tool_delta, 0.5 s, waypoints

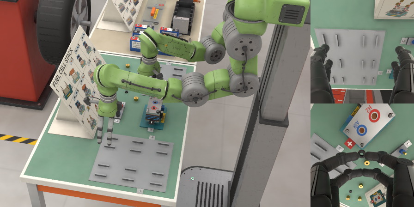R 27 1192 1397, 0 100 -1, -81 0 -58, 9, tips 18 -13 131, 18 12 131, -18 6 130, -18 -6 130. L -118 1174 1143, 0 100 0, 15 0 99, 126, tips 18 74 147, 18 -74 147, -18 -74 147, -18 74 146. Base. Camera 1296, 3 67 74, 100 -5 0

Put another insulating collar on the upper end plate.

R507501525500500500491t500506496i500490494m500491495r500509495 L500500500500500500500t500499499i500501500m500501500r500499500 B500500500
